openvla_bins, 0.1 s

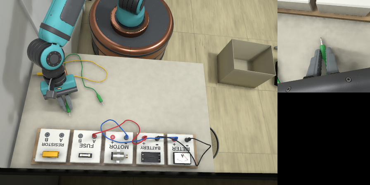R -267 52 781, 6 75 66, -93 27 -23, 11. Camera 789, 12 -36 -92

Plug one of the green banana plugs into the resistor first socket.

129 127 124 127 125 127 1
